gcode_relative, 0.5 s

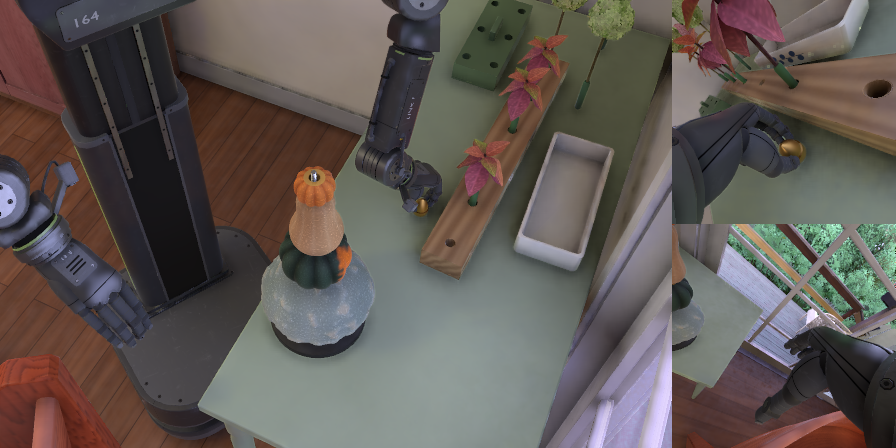R 414 -200 374, 0 1 -100, 92 39 0, 81, tips 13 -10 103, 18 89 104, 3 89 105, -11 91 102, -24 88 86. L 309 397 29, 0 0 -100, 1 -100 0, 20, tips 13 -22 104, 20 -54 105, 5 -54 106, -8 -34 50, -18 -33 45. Base. Camera 934 -221 1179, -48 32 -82, 55 83 0

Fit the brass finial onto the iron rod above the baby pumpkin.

T2 G91 G1 X-0.9 Y-1.3 Z15.9 A0.0 B0.0 C-0.8 S5.1
T2 M100 (ring) 0.1 -0.9 -1.6
T2 M100 (little) -0.4 -0.9 -0.6
